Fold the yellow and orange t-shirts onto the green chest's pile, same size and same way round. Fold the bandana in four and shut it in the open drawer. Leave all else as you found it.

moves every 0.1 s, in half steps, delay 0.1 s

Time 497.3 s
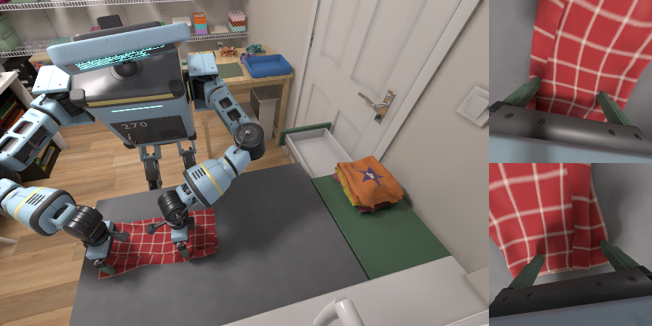C546 R388697330500600500518500402109e317626356 L447697343500600499482501598109e504621390

L500504506
hold
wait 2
R499494501497500500500 L501494501501502499497
R500484503497500500487 L501486501500502500490
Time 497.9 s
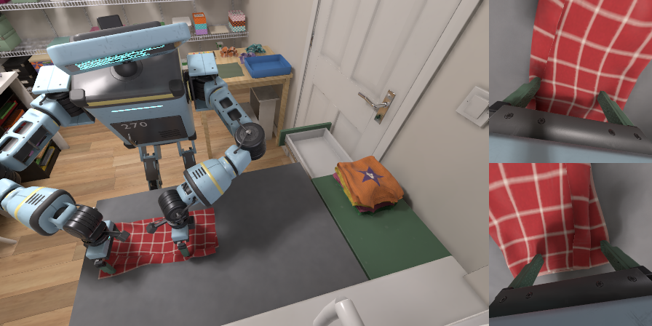C546 R387697330500600500518500402109e316626356 L447697343500600499482501598109e504621391

R501476504496500499500 L500480497497502500490
R501476507496500499472 L501480496497500500475
R499482513497502500500 L504482493497500500500
R500486517497504500476 L506486491497500500476
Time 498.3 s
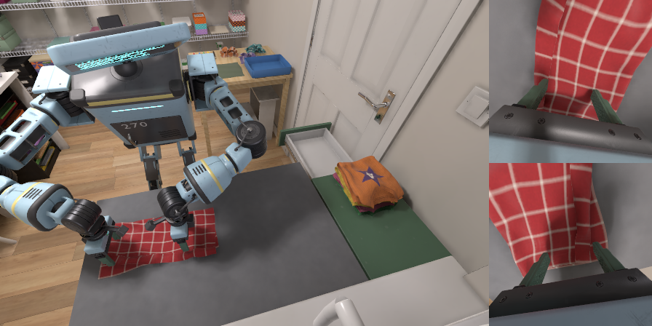C546 R388693331501600497517497402075e315624356 L448693343501600498483502598076e505619391

R502490521496504499500 L506488489496500499500
R502494521497504500484 L507492487496500499485
R500496523497504500500 L507496487
R500498523497504500500 L506498489
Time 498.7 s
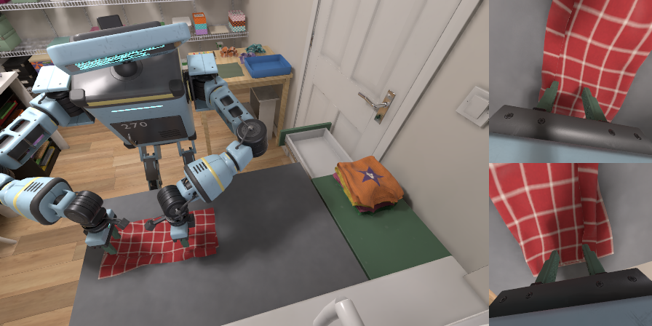C546 R388691336501600494514494401044e313623356 L449690340501600495483505598045e506618391

L504498493
L501500499499500499500
R500500500 L500500500
hold
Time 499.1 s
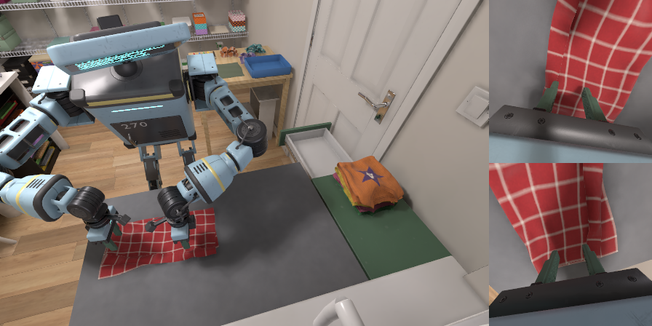C546 R388691338501600493513493401044e312623357 L450690339502600494483506598045e506617391

R501502501500500500497 L501502499500500500497
R503508500 L510508501501500501500
R507516499503502500497 L518516504501500501496
R507520499503504500500 L523520503501498501500
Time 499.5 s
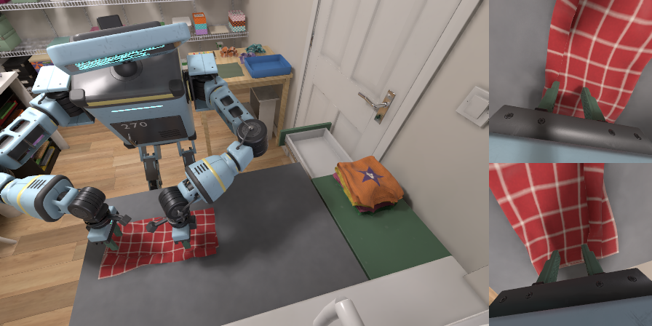C546 R388692338501600494512494401038e313624356 L452692339501600495483505598039e507618392

R507522499503504500497 L523520503
R507520499503504500500 L523518503501500501500
R507518499503504500500 L521518504503500500500
R504512499503502500500 L513512504
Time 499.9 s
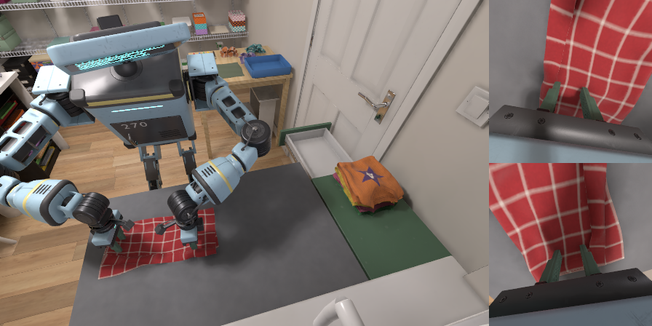C546 R390697338500600496509496401035e316627356 L457696340501600496482504598039e509620394

L504504501500500500497
hold
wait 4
L500502500
R500502500
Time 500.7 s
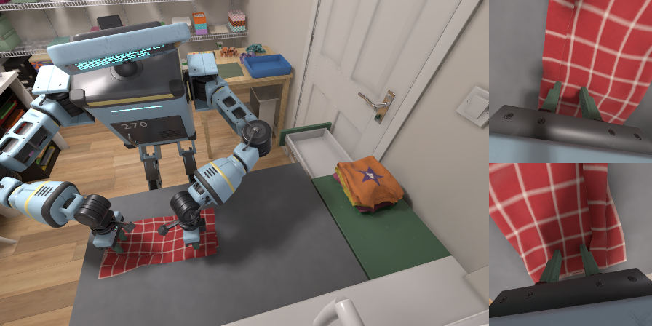C546 R390697338500600497509497400035e316627356 L457696340501600496482504598036e510621394

R500504500 L500504500
R501504499500502500506 L499504501500500500506
R501504496 L499504504
R501502493497500500511 L499504504500500500506
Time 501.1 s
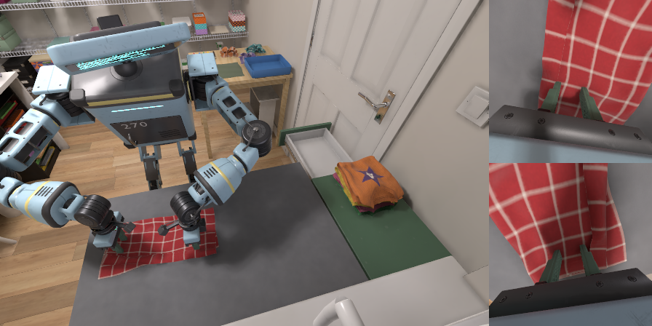C546 R390697337500600497508497400041e316627356 L457697340501600496482504598041e510621394

R501502493 L500504506
R501504496500500500505 L499504507501500501506
R501502493 L499504507
R503502494500500500506 L499504507503500500506
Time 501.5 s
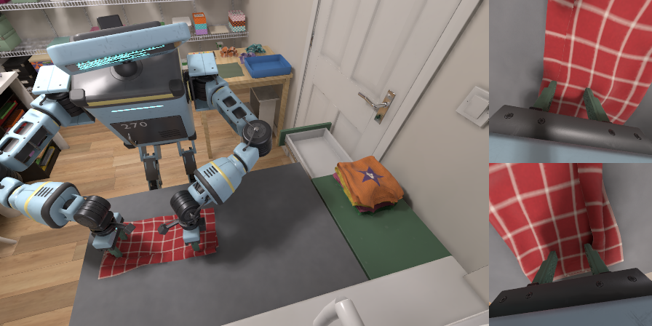C546 R390697336500600497508497400053e317627356 L457697341500600496482504598053e510621394

R503502492500500500500 L499504507
R501502493500500500505 L499504507500500500506
R501502493500500500500 L501504507500500500500
R501502496 L500504506
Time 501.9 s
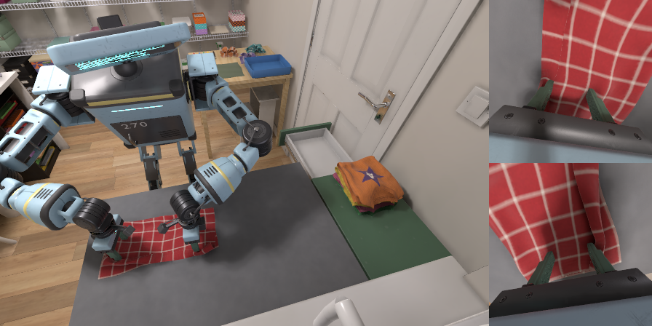C546 R390697335500600497508497400064e317627356 L456697342500600497482503598064e510621395

hold
L500504503
hold
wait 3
R500500497497500500507 L501504501500500500507
